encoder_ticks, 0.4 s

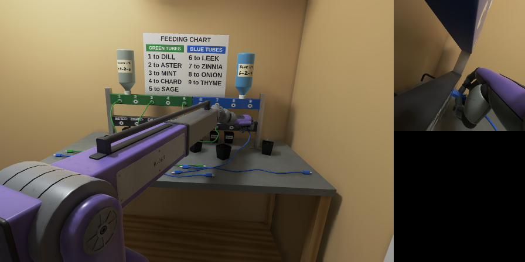R joints -3 90 291 -64 -53 93, 975 -96 108, 51 -28 -81, 37 -78 50, 0, tips 17 36 105, 19 57 103, 7 31 73, -8 28 69, -16 29 61. Torso joints 570. Base. Camera -89 -280 402, 87 40 -28, 42 -91 3
2016,3072,291,1316,1442,3101,0,17,36,105,19,57,103,7,31,73,-8,28,69,-16,29,61,570,0,0,2048

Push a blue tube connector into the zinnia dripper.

2014,3072,294,1318,1442,3098,0,19,51,94,22,42,92,7,31,73,-8,28,66,-16,29,63,570,0,0,2048
